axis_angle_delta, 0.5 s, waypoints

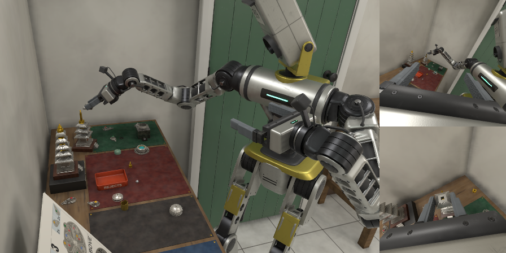R 365 -674 203, 53 -61 -59, -76 -66 0, 36. L 420 88 441, -25 -97 -7, -96 24 12, 110. Base. Camera 1032 393 750, -69 -56 -46, -65 76 6

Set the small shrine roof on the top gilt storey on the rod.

right position: 2.4 -2.4 -0.7; rotation: 0.14 0.34 -0.93 3.0; gripper: 2.7
left position: 0.0 0.0 0.0
base: 0.0 0.0 0.0
